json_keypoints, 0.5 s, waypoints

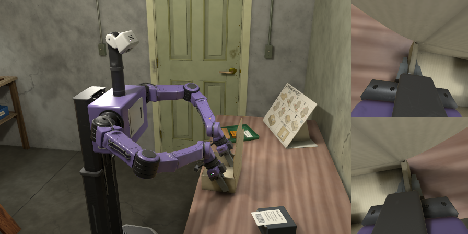R 588 -125 848, 49 -3 -87, -6 -100 0, 14. L 602 105 848, 50 -3 -87, -6 -100 0, 14. Base. Camera 700 -1433 1736, -23 90 -38, 97 24 -3
{"right": {"points": [528.6, -120.9, 951.7, 589.0, -107.9, 847.5, 587.0, -141.5, 847.6]}, "left": {"points": [541.9, 108.6, 951.7, 600.5, 88.1, 847.6, 602.5, 121.7, 847.6]}, "base": [0.0, 0.0, 0.000]}

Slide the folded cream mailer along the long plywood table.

{"right": {"points": [528.4, -121.4, 951.0, 589.5, -110.5, 847.3, 587.8, -139.4, 847.4]}, "left": {"points": [542.5, 107.5, 950.4, 601.6, 89.5, 846.5, 603.3, 118.3, 846.5]}, "base": [84.9, -1.6, -0.037]}
